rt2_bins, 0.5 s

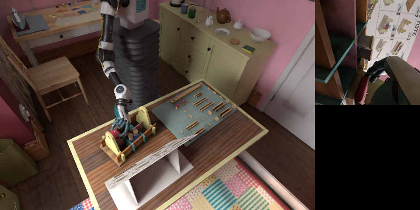R 488 -618 109, 5 -84 -54, 100 3 5, 52, tips 17 12 125, 20 79 126, 4 79 125, -10 40 66, -22 39 60. Base. Camera 1019 -919 966, -43 51 -74, 74 67 3

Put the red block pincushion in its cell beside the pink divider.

0 128 128 120 128 128 128 157 128 128 128 128 128 128 128 128 128 128 128 128 128 128 128 128 128 128
